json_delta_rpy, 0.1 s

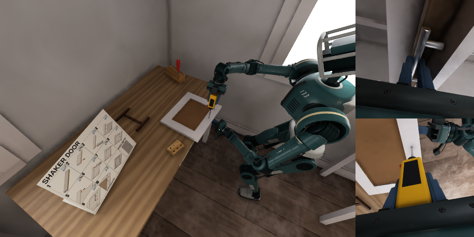R 540 38 991, 4 22 -97, -98 18 0, 42. L 526 -12 769, 86 -51 4, -4 1 100, 11. Base. Camera 509 856 1719, 20 -63 -75, -95 -32 2

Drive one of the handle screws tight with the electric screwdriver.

{"right": {"position": {"x": 0.2, "y": 0.0, "z": -1.6}, "grip": 0.29}, "left": {"grip": 0.00}}
